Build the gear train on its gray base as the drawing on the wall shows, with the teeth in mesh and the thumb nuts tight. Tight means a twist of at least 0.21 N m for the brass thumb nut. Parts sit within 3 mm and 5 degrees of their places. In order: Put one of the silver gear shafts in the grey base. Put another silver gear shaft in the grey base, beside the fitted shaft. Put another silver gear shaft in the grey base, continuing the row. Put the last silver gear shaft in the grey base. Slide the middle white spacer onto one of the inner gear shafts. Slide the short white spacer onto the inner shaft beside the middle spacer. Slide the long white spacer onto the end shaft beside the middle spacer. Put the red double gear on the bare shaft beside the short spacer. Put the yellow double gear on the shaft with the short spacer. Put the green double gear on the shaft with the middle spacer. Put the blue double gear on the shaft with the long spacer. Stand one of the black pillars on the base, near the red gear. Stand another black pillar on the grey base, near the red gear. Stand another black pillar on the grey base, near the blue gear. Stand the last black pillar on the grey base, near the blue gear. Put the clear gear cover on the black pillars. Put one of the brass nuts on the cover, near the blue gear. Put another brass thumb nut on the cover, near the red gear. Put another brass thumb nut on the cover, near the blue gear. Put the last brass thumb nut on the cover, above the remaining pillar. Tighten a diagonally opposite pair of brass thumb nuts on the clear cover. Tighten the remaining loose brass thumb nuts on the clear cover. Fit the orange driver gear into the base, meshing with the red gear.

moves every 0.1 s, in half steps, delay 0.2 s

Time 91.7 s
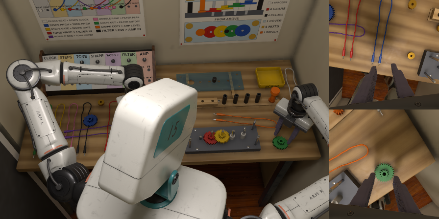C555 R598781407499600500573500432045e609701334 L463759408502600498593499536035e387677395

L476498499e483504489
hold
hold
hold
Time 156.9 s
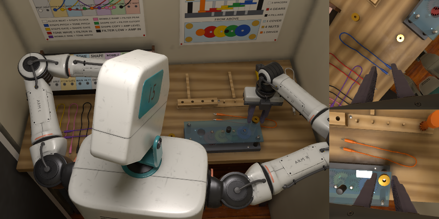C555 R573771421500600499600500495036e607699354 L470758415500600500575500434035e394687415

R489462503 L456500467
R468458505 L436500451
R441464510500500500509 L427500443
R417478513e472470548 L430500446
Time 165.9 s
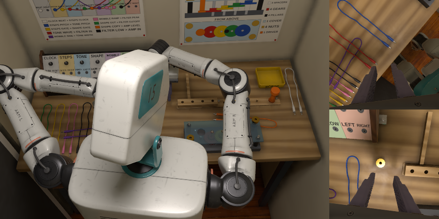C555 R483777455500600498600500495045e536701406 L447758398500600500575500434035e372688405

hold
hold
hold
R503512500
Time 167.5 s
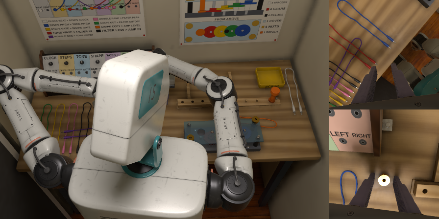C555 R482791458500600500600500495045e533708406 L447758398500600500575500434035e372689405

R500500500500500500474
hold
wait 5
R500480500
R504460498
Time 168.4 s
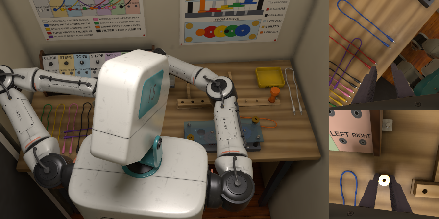C555 R482791458500600500600500495025e533708406 L447758398500600500575500434035e372689405

R518442490
R533434479
R556438467
R571448457
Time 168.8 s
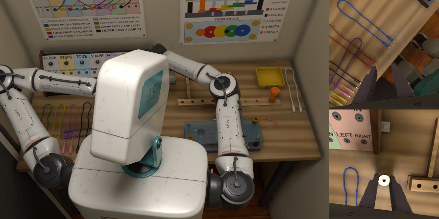C555 R485782457500600500600500495025e540701405 L447758398500600500575500434035e372689405

R581458452e592458472
R586468449
R589478446
R589484446
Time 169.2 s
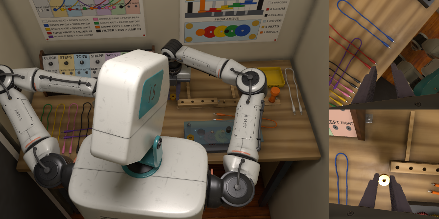C555 R501771448500600501600500495025e561692399 L447758398500600500575500434035e372688405

R589488446
R590492448
R592494446e576496437
R592494446e573500431
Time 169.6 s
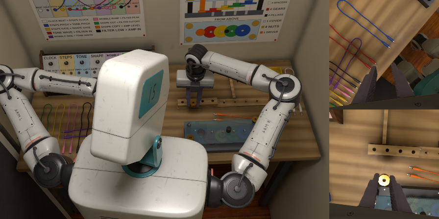C555 R520767436500600501600500495025e581690387 L447758398500600500575500434035e372689405

R589494446e567506428
R590494448e563510424
R590494448e558518420
R590494448e552520415
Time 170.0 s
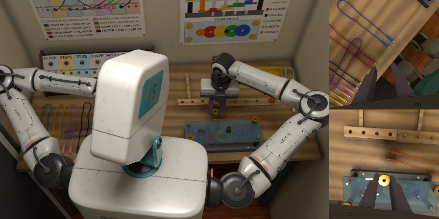C555 R540765423500600500600500495025e597691370 L447758398500600500575500434035e372689405

R592496446e547522409
R590496448
R581500452
R569508458
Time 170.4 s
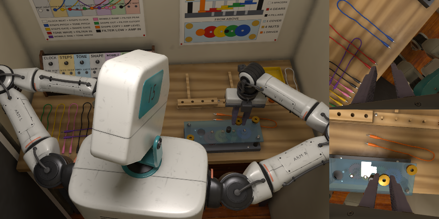C555 R560764412499600500600501495025e608697350 L447758398500600500575500434035e372689405

R546514474
R522518488
R508512497
R503504500
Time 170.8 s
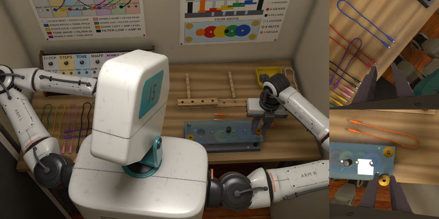C555 R573766404500600500600500495025e611702339 L447758398500600500575500434035e372689405

hold
hold
R500508500
R500514500
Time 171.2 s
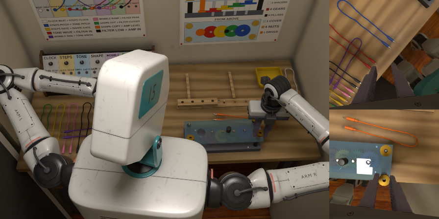C555 R574767404500600500600500495025e611703339 L447758398500600500575500434035e372689405

R500516497
R500514500
R500510500
hold
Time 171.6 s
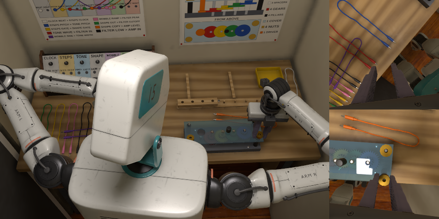C555 R574771404500600500600500495025e611703339 L447758398500600500575500434035e372689405

hold
R501500499500500500511
hold
hold
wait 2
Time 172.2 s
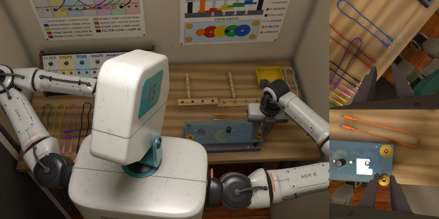C555 R573771404500600500600500495025e611703339 L447758398500600500575500434035e372689405

hold
R499496501 L499500501
R499480501 L492504517499500501500
R498462496 L483508536497500503510
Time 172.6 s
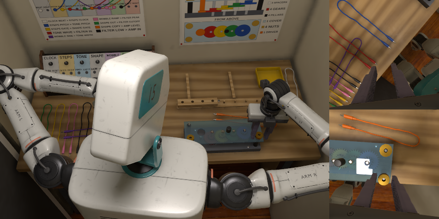C555 R574771403500600500600500495036e611703338 L447758398500600500575500433035e372689405

R491444480 L469512562496500504500e480514489
R480430462 L462514582495500506500
R471430443 L458516589493500507500
R464434430 L458518592493500507500
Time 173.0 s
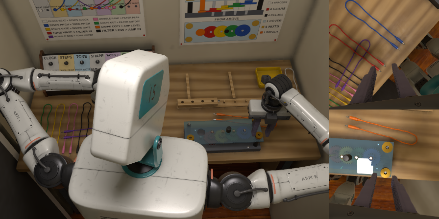C555 R571759399500600500600500495036e611703336 L441760411497600496575500434045e369692403

R464436425 L456518593493500507500
R462436423 L456518593493500507500
R462436423 L458520592493500510500e523506519
R462438423 L458520592493500510500e530506523
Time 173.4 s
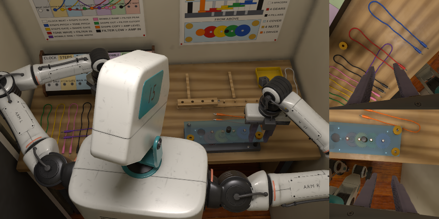C555 R563744383500600501600500495036e612702331 L432764431492599489575499434045e369697405

R465442429 L460526589495502509500e535510524
R468448437e494472500 L460534583496502507500e538518527
R476462456 L468544569496500507500e538518524
R485478472 L478548553497500506500e535522522
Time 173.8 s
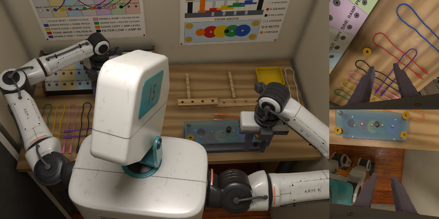C555 R556731368501600501600499495036e611698330 L422770451486598483575499433045e377699411

R494490486 L488542533e520522513
L496530513500500503500e509516505
L500516503e506504503
hold
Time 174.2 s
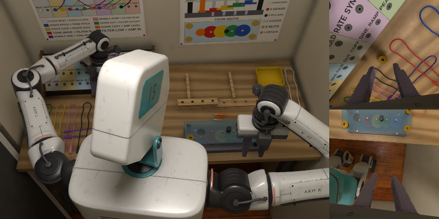C555 R554728364500600500600500495036e611696330 L419779458483597480575500434045e383704414

hold
hold
L499512501
L499526501
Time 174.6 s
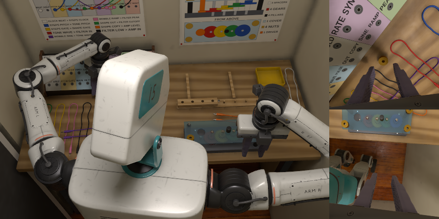C555 R554728364500600500600500495036e611696330 L419780458483597481575500434045e383704414

L500538500
L501542499
L500534500
L500520500
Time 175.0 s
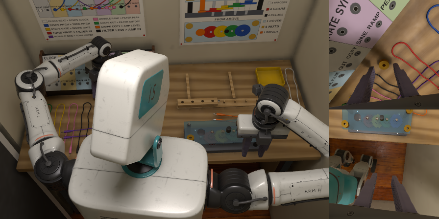C555 R554728364500600500600500495036e611696330 L419788458483597481575500434045e383707415

L500510500
hold
hold
L500500500500500500460
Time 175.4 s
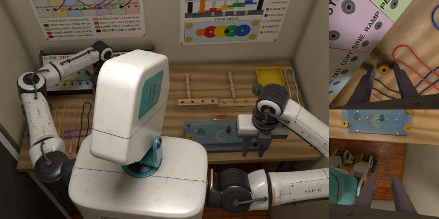C555 R554728364500600500600500495036e611696330 L419790458483597481575500434045e384709415

L500500500500500500460
L500500500500500500460
L500500500500500500461
hold
hold
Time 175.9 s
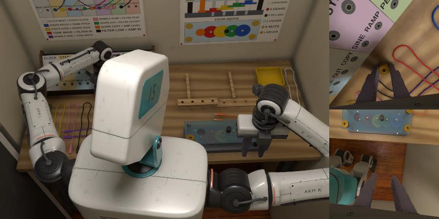C555 R554728364500600500600500495036e611696330 L419791458483597481575500434026e384709415

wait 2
L503480500
L507458498500496500500
L521440489500490500500
L539432482500486500500e508464500
L560436474500482500500
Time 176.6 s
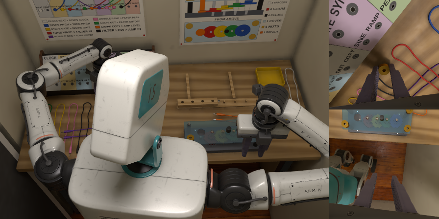C555 R554728364500600500600500495036e611696330 L420784458483597480576500436026e383706415

L580448465499480499500
L589460460499480499500
L593470459497478500500
L596476459497476500500e549484513
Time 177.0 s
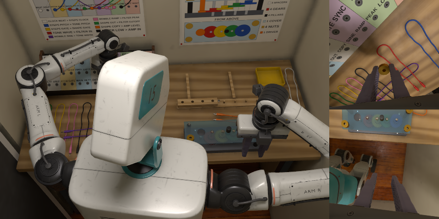C555 R554728364500600500600500495036e611696330 L435771451487597479585500447026e389700416

L599482459500476500500
L599488456501474499500
L599492456499474499500
L599492459499474499500e561492508
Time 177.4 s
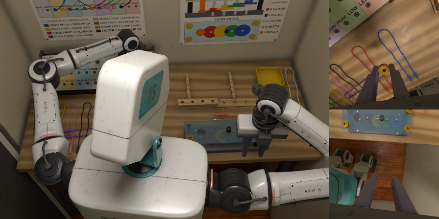C555 R554728364500600500600500495036e611696330 L457766442490597476593501463026e401697419

L599492459500476500500
L598492457501476499500
L598494457500476497500
L599492459500478497500e568492495
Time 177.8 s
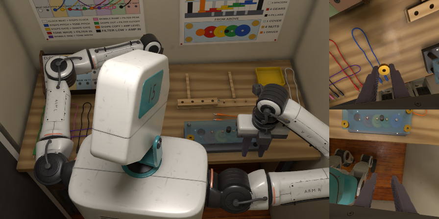C555 R554728364500600500600500495036e611696330 L479765432494597475598501482026e415696420

L599492459500480500500
L591498462500482500500
L578506466500484497500
L550514479500488497500
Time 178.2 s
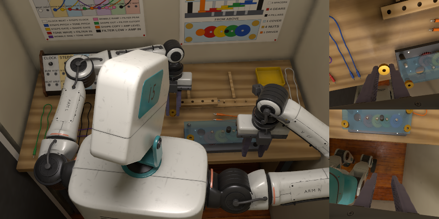C555 R554728364500600500600500495036e611696330 L501763423499597474600501498026e431695418

L525518491501494499500
L508512497
hold
hold
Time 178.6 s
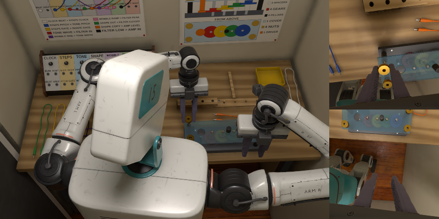C555 R554728364500600500600500495036e611696330 L510766418501597475600500506026e437697417

hold
L501508501
L501516501
L500518500
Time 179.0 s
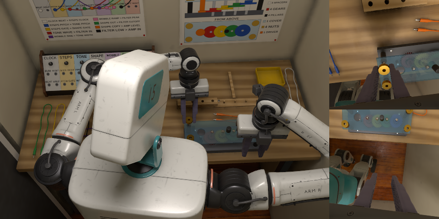C555 R554728364500600500600500495036e611696330 L510767418502597475600500506026e437698417

L500516500
L500510500
hold
hold
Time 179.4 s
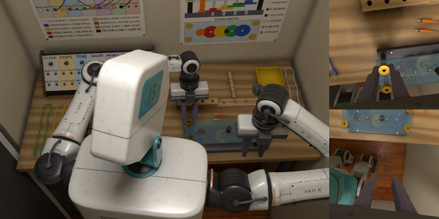C555 R554728364500600500600500495036e611696330 L510770418502597475600500506025e437700418

L499500501500500500511
hold
hold
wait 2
L501500499
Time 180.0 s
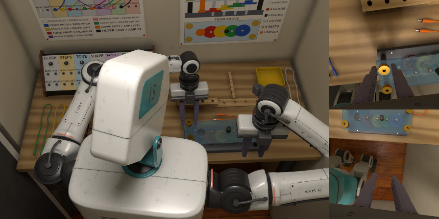C555 R554728364500600500600500495036e611696330 L510770418501597475600500506036e436700418

R503508508 L501492499
R511518521 L500480500e503482497
R520534540500500500504 L500468503506500500504
R530550561 L501462501513500501500
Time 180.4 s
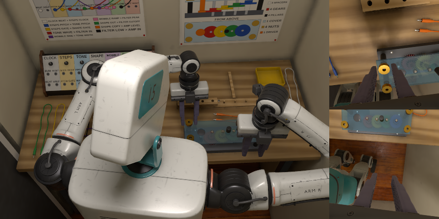C555 R555730366500600500600500495036e611697330 L510768419502597475600500506036e437698417

R536560572 L500474500521500501500
R538564577 L500498500526500502500
R538564577 L500518500526500502500
R536564578 L501530501521500501500
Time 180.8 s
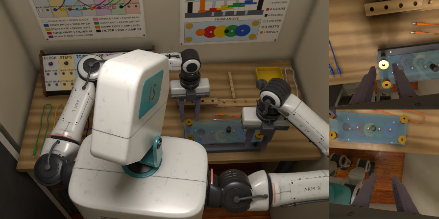C555 R562743381499600499600500495040e611701331 L510763419501599489600500506040e436691416

R536566578 L500532503513500501500
R536568575e497494524 L499528501
R530568561e496494521 L499520499
R520566543e499508516 L500508500500500500500
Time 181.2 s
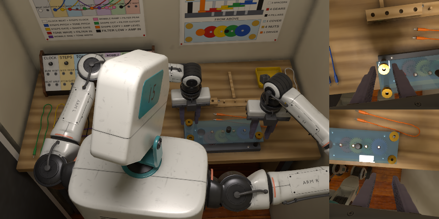C555 R570758398499600498600500495040e611701336 L510770419500600500600500506040e436690416

R511558524e500512508
R505540510
R500522503
hold
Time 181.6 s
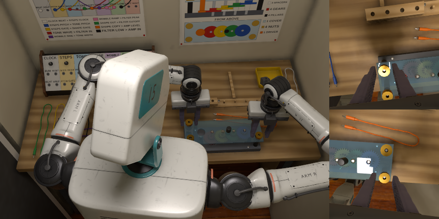C555 R574770404500600499600500495040e611703339 L510771419500600500600500506040e436691416

hold
hold
R500500500500500500460 L500500500500500500460
hold
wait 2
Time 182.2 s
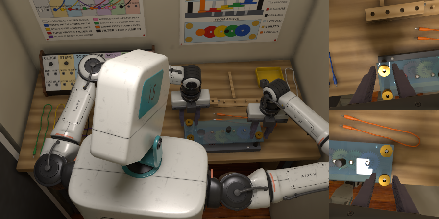C555 R573771404500600500600500495040e611703339 L510771419500600500600500506040e436691416

hold
hold
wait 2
R500500500500524500500 L501500499500522500500
R500500500500566500500 L501500499500564500500e499504501
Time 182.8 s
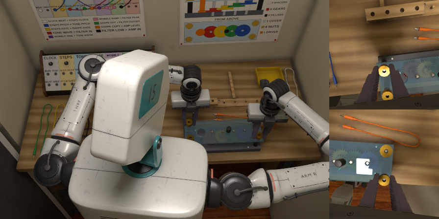C555 R573771404500600500600500495025e611703339 L510771419500600500600500506025e436691416

R500500500500592500500 L500500497500594500500
R500500500500600500500 L500500497500602500500
R500500500500602500500 L500500497500602500500e497512503
R500500500500602500500 L500500497500602500500
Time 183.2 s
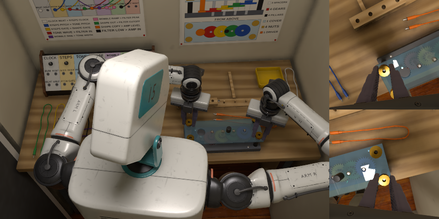C555 R573771404500600500584500446025e611703339 L510771419500600500589500455025e436694417

R500500500500602500500e499496501 L500500497500602500500
R500500500500602500500 L500500497500602500500
R500500500500602500500 L500500497500602500500e497512503
R500500500500602500500 L500500497500602500500
